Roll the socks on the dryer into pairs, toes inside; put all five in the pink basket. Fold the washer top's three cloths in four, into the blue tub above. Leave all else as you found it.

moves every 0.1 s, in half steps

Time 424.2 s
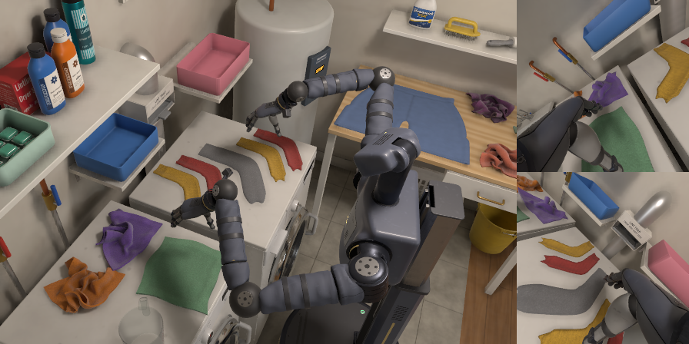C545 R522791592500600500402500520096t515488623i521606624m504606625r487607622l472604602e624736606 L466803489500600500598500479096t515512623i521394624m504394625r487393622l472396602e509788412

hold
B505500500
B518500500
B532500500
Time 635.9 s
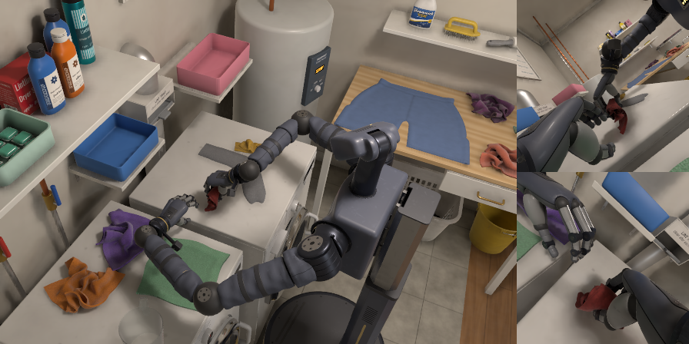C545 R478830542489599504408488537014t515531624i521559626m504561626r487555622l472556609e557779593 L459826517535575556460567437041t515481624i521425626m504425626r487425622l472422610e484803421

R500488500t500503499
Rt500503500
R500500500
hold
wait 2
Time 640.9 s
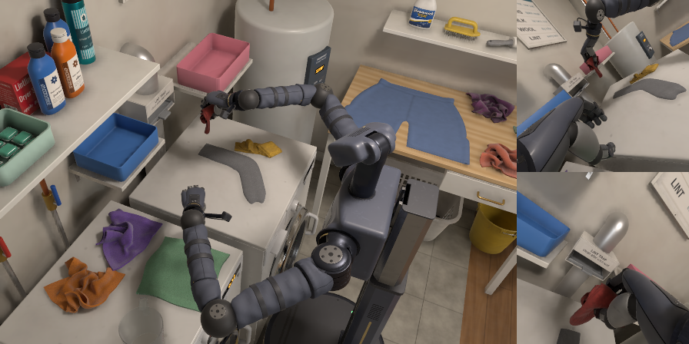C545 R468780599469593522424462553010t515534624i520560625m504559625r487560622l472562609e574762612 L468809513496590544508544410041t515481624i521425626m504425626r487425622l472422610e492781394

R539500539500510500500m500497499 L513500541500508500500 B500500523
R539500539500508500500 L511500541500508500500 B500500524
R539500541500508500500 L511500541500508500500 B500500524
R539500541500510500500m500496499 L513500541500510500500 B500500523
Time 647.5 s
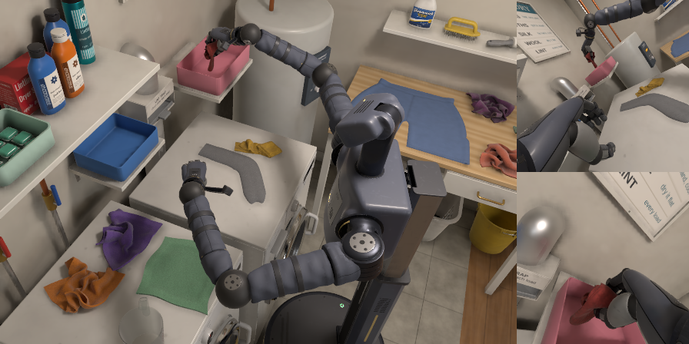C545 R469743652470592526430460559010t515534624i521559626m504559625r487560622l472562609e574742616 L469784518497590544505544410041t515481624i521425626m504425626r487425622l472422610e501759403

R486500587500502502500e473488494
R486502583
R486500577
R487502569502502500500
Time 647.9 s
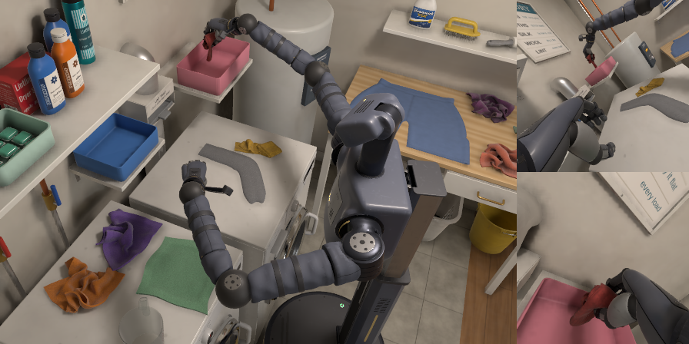C545 R466744671469592526431460560010t515534624i521559626m504559625r487560622l472562609e567740614 L469784518497590543505544410041t515481624i521425626m504425626r487425622l472422610e501759403

R490500555t502509498
R493500537
R497498516500502502500
hold
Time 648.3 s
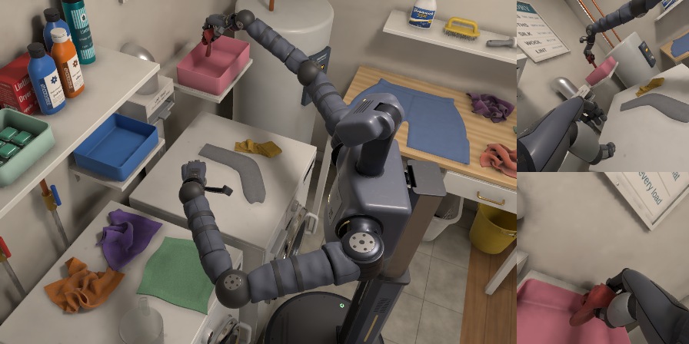C545 R464744677469591526431460560010t515534625i521559626m504559626r487560622l472562609e560738612 L469784518497590543505544410041t515481624i521425626m504425626r487425622l472422610e501759403

hold
Rm500497498
Ri499494498
hold
hold
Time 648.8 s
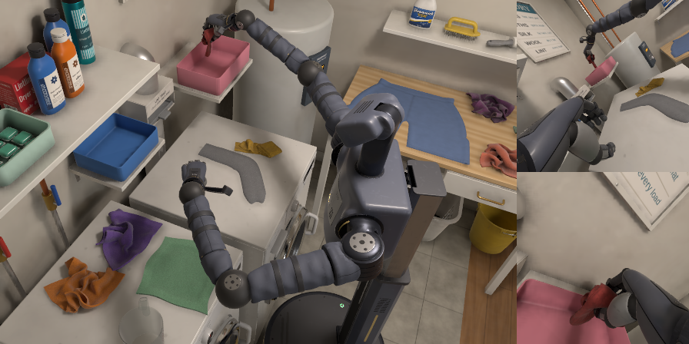C545 R464744677469591527431459560010t515534625i521559626m504559625r487560622l472562609e560738612 L469784518497590543505544410041t515481624i521425626m504425626r487425622l472422610e501759403

R497516510
R495536520m500497499
R492556531t502508498
R489568537
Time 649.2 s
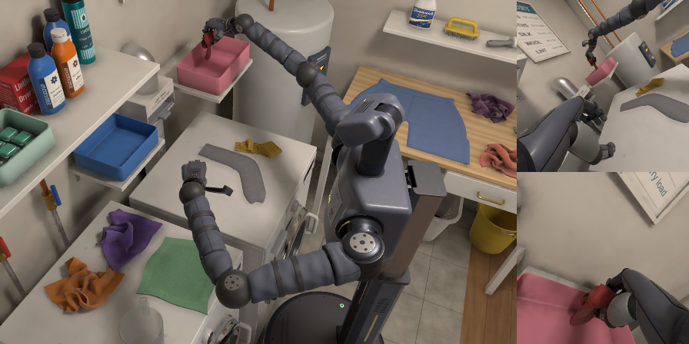C545 R463751681469591526431459560010t515534625i521559626m504560625r487560622l472562609e558740611 L469784517497590544505544410041t515481624i521425626m504425626r487425622l472422610e501759403

R489572537
R491572535i500494498
R494566527
R497558516i500495498
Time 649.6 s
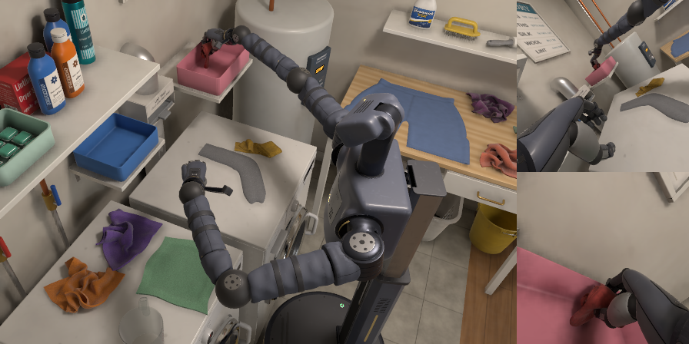C545 R461767689469591526431459560010t515534625i521559625m504560625r487560622l472562609e550744608 L469784518497590543505544410041t515481624i521425626m504425626r487425622l472422610e501759403

R502546506500500498500
R506536498498500494500
R512528493495500492500
R513524489493500492500
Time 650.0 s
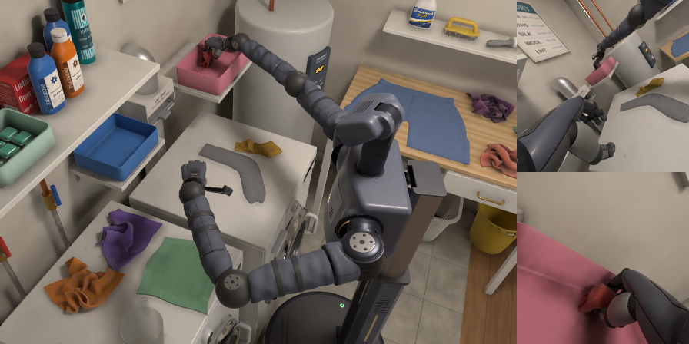C545 R462776689472593525430463561010t515534625i521559625m504559625r487560622l472562609e550747607 L469784518497590543505544410041t515481624i521425626m504425626r487425622l472422610e501759403

R513520489491500491500t501508497
R513516489489500491500
R513514487489500491500
R515512487491500489500
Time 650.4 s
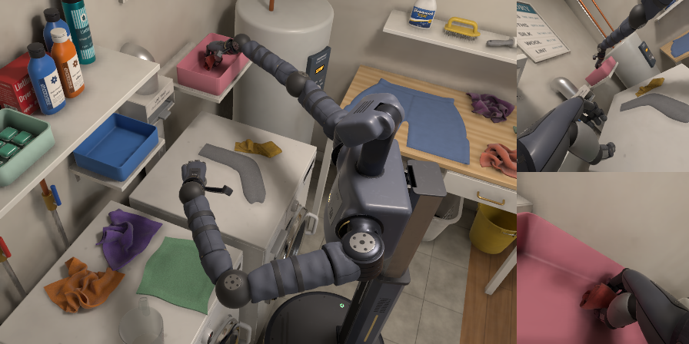C545 R465780686479596518428472563009t515535624i521559625m504559625r487560622l472562609e551747608 L469784517497590544505544410041t515481624i521425626m504425626r487425622l472422610e501759403

R513512489493500490500t502507498
R510514493493500492500t501503500i500497499m500498500r500498499l500497500
R506514498t501504499r500495499l500495500
hold
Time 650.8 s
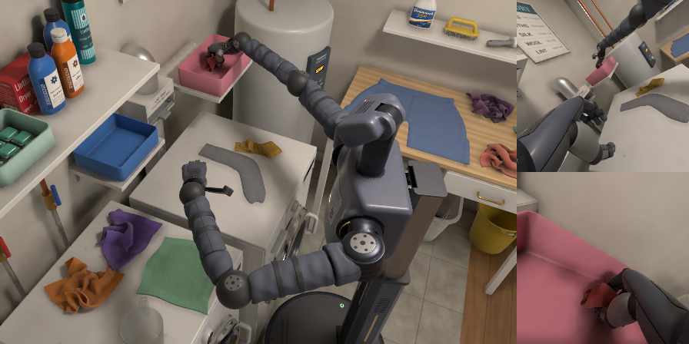C545 R468780684483598514427478564009t515537623i521561625m504561626r487558622l472559609e551747608 L469784517497590544505544410041t515481624i521425626m504425626r487425622l472422610e501759403

Ri499495499m500497499
hold
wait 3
Re492514497
Re492518495
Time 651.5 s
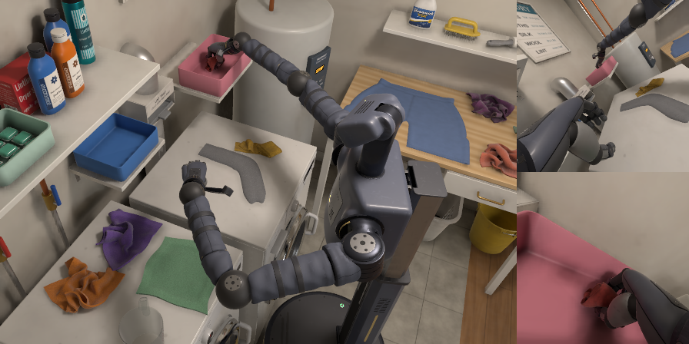C545 R468780684483598514426478564009t515537623i521562626m504561626r487555621l472557609e551747608 L469784517497590544505544410041t515481624i521425626m504425626r487425622l472422610e501759403

Re487528493
hold
Re490516495
hold
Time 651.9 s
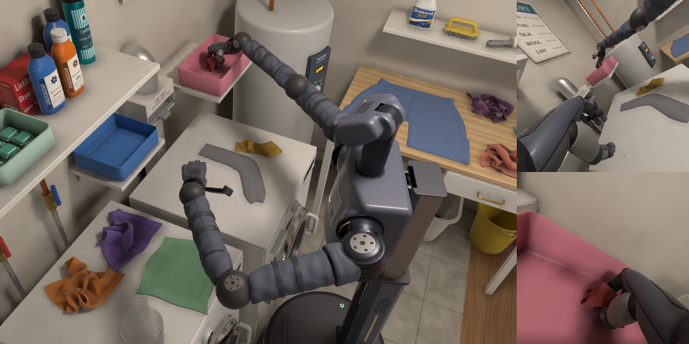C545 R468780684483598514426478564009t515537623i521561626m504561626r487555621l472557609e549751607 L469784517497590544505544410041t515481624i521425626m504425626r487425622l472422610e501759403

Re489516493
hold
Re489512493
Re483514491
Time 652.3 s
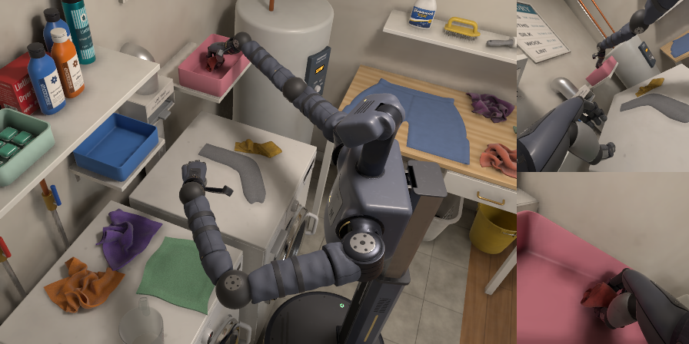C545 R468780684483598514427478564009t515537623i521561626m504560626r487555621l472557609e547753606 L469784517497590544505544410041t515481624i521425626m504425626r487425622l472422610e501759403

Rt500504499
Re485510491
hold
Rl500499500e483508491
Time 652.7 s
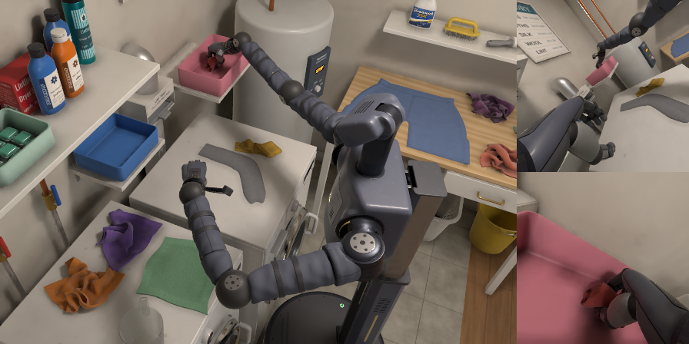C545 R468780684483598514427478564009t515537623i521561626m504560626r487555621l472557609e545754604 L469784517497590544505544410041t515481624i521425626m504425626r487425622l472422610e501759403

hold
Re481506489
hold
R498514500e479502490
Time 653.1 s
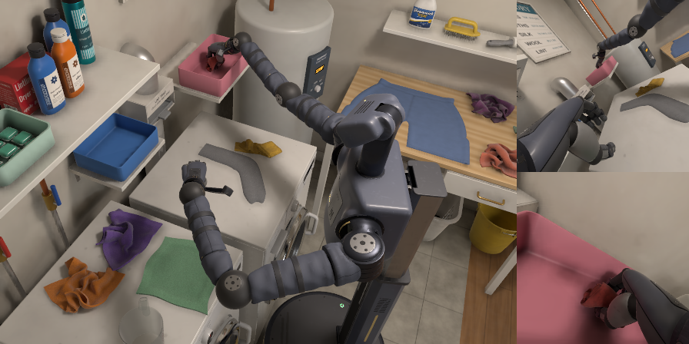C545 R468780684483598514427478564009t515537623i521561626m504560626r487555621l472556609e542755602 L469784517497590544505544410041t515481624i521425626m504425626r487425622l472422610e501759403

R496514502e481498485
R494514502e492492495
R492512507
R491512511
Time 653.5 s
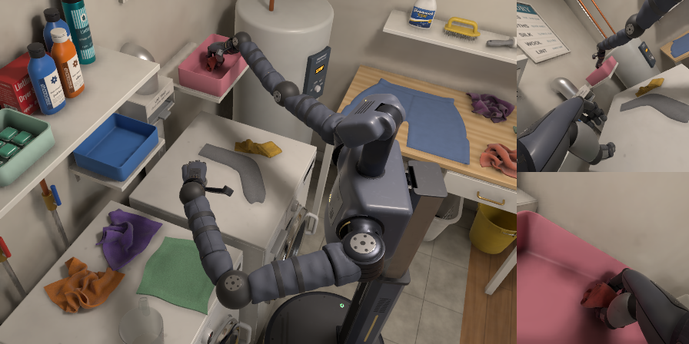C545 R468780685483598514427478564009t515536623i521561626m504560625r487555621l472556609e539752601 L469784517497590544505544410041t515481624i521425626m504425626r487425622l472422610e501759403

R489512509
L498502502
R494508502502500500500
R496504504t501504499
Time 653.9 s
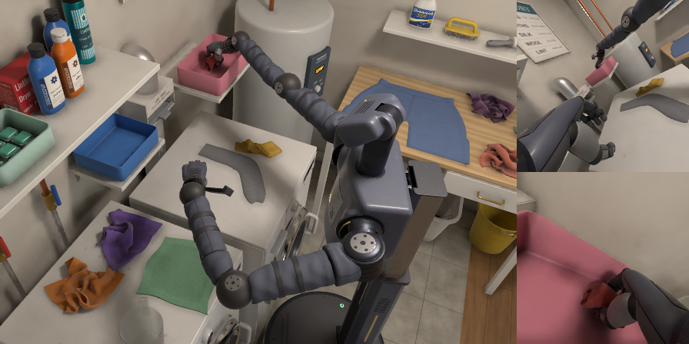C545 R466780686483598514427478564009t515536623i521560626m504560625r487555621l472556609e540746601 L469784517497590544505544410041t515481624i521425626m504425626r487425622l472422610e501759403

R496500504e504480502
R498494502i500496499e504474502
R500492500e502484498
Rr501499500e500496500
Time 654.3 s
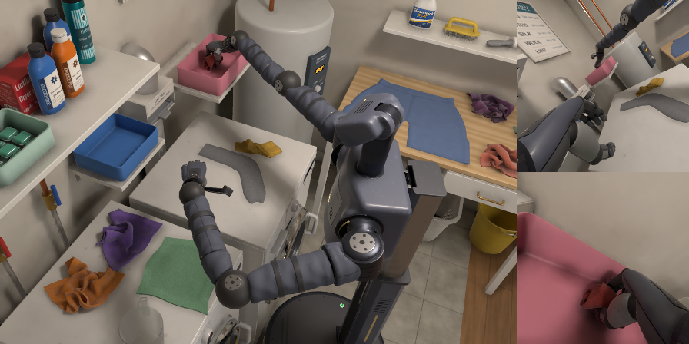C545 R466779686484598514427478564010t515535624i521560626m504560625r487555621l472556609e540742602 L469784517497590543505544410041t515481624i521425626m504425626r487425622l472422610e501759403

hold
Rt500504499
Ri500497499r500499500
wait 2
Rt500502499i500498499m501499499r500502500l500502500
Rt500499500i500501499m500502499r500506500l500506500
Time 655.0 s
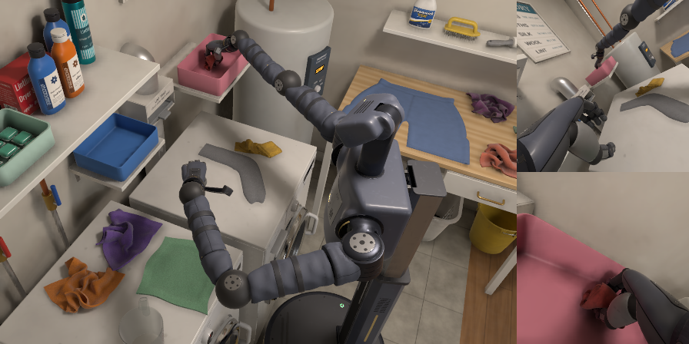C545 R466779686484598515427478564010t515535624i521560625m504560625r488555622l472556609e540742602 L469784517497590544505544410041t515481624i521425626m504425626r487425622l472422610e501759403

Rt500496501i500503500m500503500r500509500l500506500
Rm500503500l500507500
Rt500497500i500502500m500502500l500505500
Rt500496500i500502500m500503500r500503500l500505500
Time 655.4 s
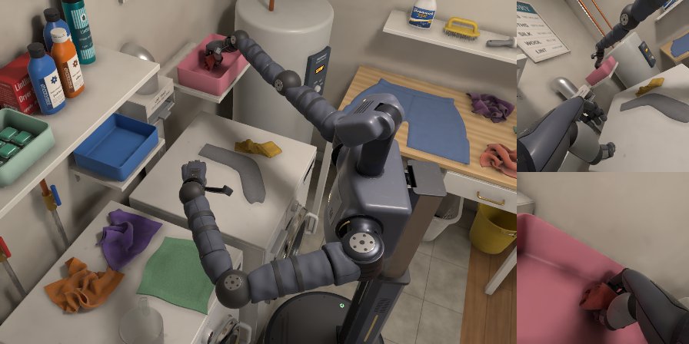C545 R466779686484598515427478564018t515530625i521563625m504563625r488563622l472564609e540742602 L469784517497590543505544410041t515481624i521425626m504425626r487425622l472422610e501759403

Rt500494500i500504500m500504500r500504500l500505500
Rr500504500
R502498500t500499500
Rt500499500i500503500m500502500r500503500l501503500
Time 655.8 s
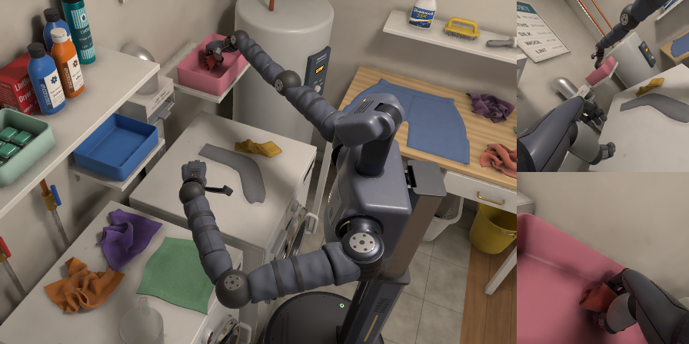C545 R466779686484598514427478564027t515525625i521567625m504567625r488568622l472569609e540742602 L469784517497590543505544410041t515481624i521425626m504425626r487425622l472422610e501759403

Rt500497500i500504500m500504500r500504500l501505500
Re498510500
Rl500502500
Rt500498500i500502500m500502500r500502500l500502500
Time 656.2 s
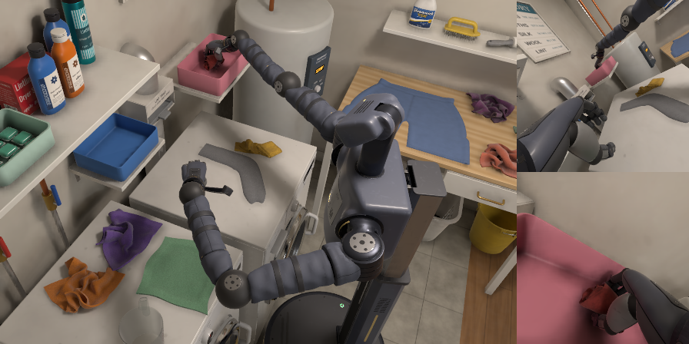C545 R466779686484598514427478564034t515522625i521571625m504571625r488571622l473574609e540744602 L469784517497590543505544410041t515481624i521425626m504425626r487425622l472422610e501759403

Rt500496500i500504500m500504500r500504500l500504500
Rt500498500i500502500m500502500r500503500l500502500
R502498498t501493500i500507500m500507500r500507500l500507500
Rt501498500i500502500m500502500r500502500l500502500
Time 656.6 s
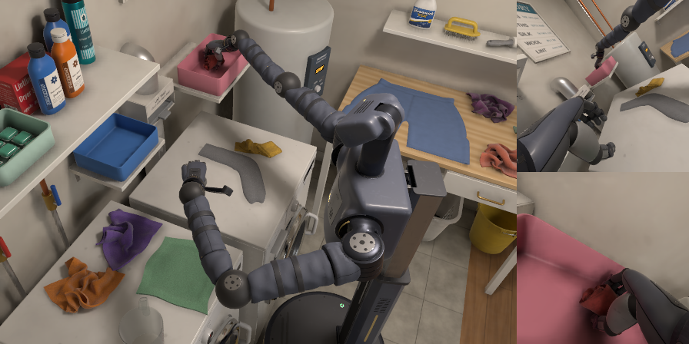C545 R466779686483598515427478564041t515519625i521575625m504575625r487576622l473578610e540746601 L469784517497590544505544410041t515481624i521425626m504425626r487425622l472422610e501759403

Rt500491500i500509500m500508500r500508500l500508500
Rt500497500i500502500m500502500r500502500l500502500
Rt500488500i500509500m500509500r500509500l500509499
R500498500t500495500i500501500m500502500r500502500l500502500
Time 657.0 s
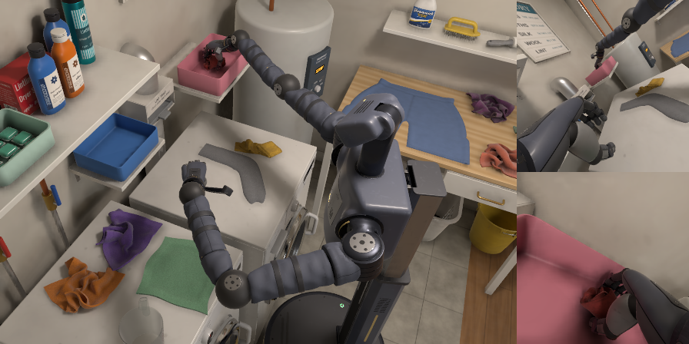C545 R466779686484598514427478564054t515513625i521581626m504581625r487582622l473584610e540746601 L469784517497590544505544410041t515481624i521425626m504425626r487425622l472422610e501759403

R500488500502500502500t500489499i500506500m500507500r500506500l500504500
R502476500502500504500t500494499i500503500m500503500r500503500l500502500
R502464498502500504500t500496500i500505500m500504500r500504500l500504499
R500452498504500504500m500503500r500503500l500503499
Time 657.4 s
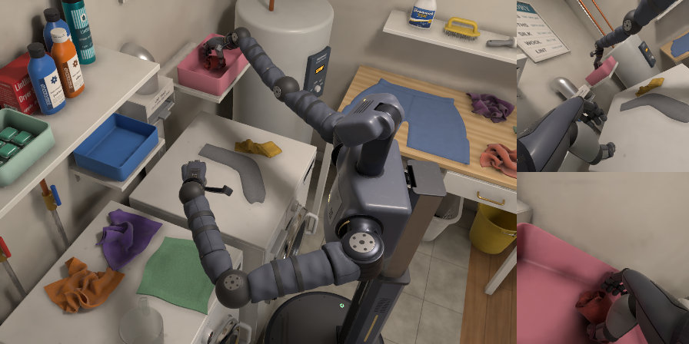C545 R466774686482597516427476564069t515503624i521587626m504587625r487588622l472590609e539749601 L469784518497590543505544410041t515481624i521425626m504425626r487425622l472422610e501759403

R500454498504500504500
R502464498502500504500t500501500
R500480498
R500494500
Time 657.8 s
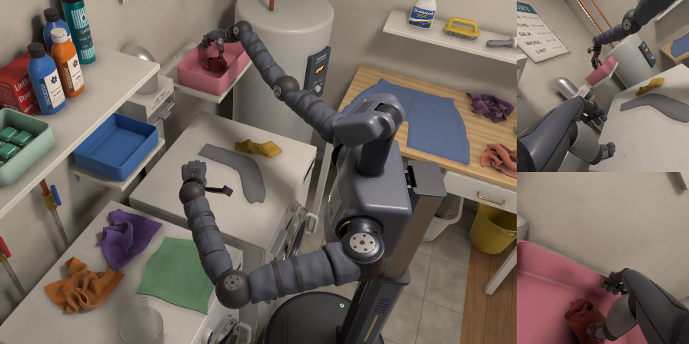C545 R466766686479596518428473564070t515504624i521589626m504589625r487590622l472591608e539747601 L469784517497590544505544410041t515481624i521425626m504425626r487425622l472422610e501759403

hold
hold
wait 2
R500500500
hold
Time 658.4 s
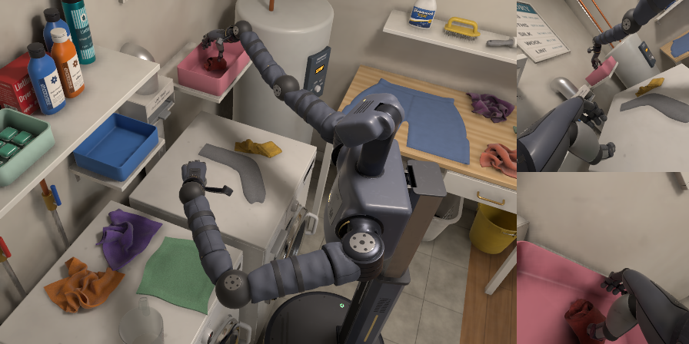C545 R466766686479596518428473564070t515504624i521589626m504590625r487590622l472591608e539747601 L469784517497590543505544410041t515481624i521425626m504425626r487425622l472422610e501759403

hold
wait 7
R504478496502498502500t500501500m500499500r500499500l500499500
R509456491m501500500
R515450485502496502500t500505500i500498500m500499500l500499500
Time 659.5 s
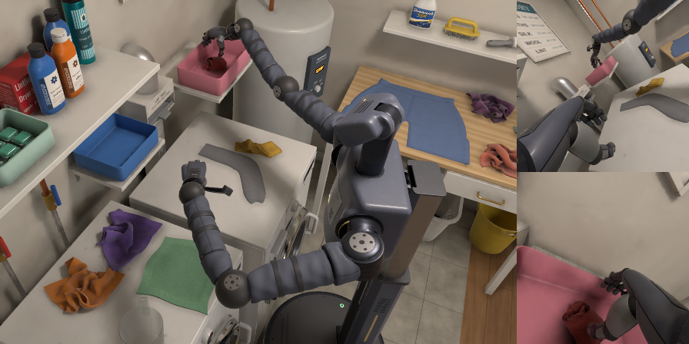C545 R467762685478596519427471563069t515505624i521589626m504589625r487589622l473588609e539748601 L469784518497590543505544410041t515481624i521425626m504425626r487425622l472422610e501759403

R517454483502496504500t500503500m500497500r500498500l500501500
R522470478502494502500t500504500m500498500
R530484472500492500500t500501500i500498500m500497500r500497500l499501499
R541494461498490498500t500503500m500499500l500499500
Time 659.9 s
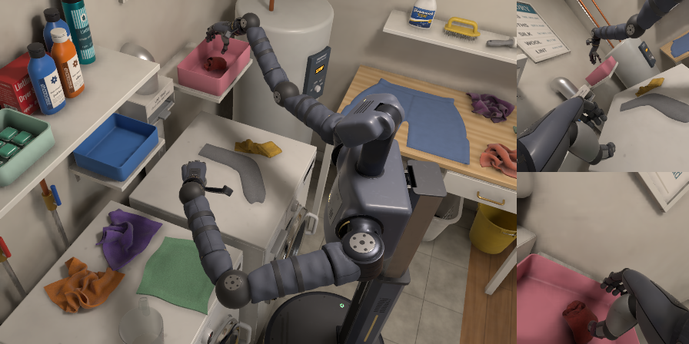C545 R472754680476595519425469559063t515509624i521587626m504587625r487587622l473588610e540755601 L469784517497590544505544410041t515481624i521425626m504425626r487425622l472422610e501759403

R551500452498490498500t500506500i500497500m500498500r500497500l500498500
R558502446498488498500t500501500i499500500m500499500l499500499
R562502441496488496500t500505500i500497500m500497500r500497500l499501499
R562502439496488494500t500499500m500497500l499505498
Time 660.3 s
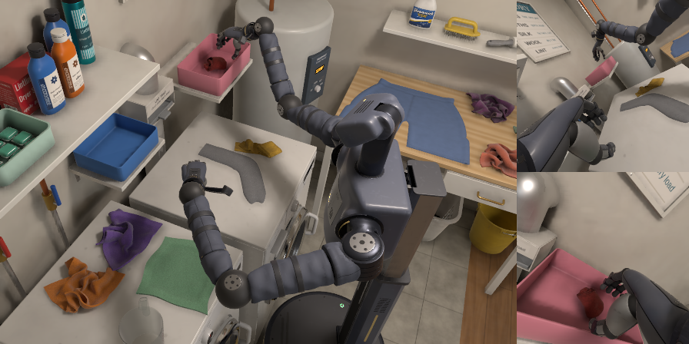C545 R484754668476596516420471553058t515512624i521585626m504585626r487584622l473582611e545770601 L469784517497590543505544410041t515481624i521425626m504425626r487425622l472422610e501759403

R560502439496486494500t500503500i500498500m500499500r500497500l499501498
R558502444496488496500t500499500i500498500m500497500l499505498
R554502448496490496500t500503500m500499500r500497500l499498499
R543500457498490496500t500501500i500497500m500497500l500500499
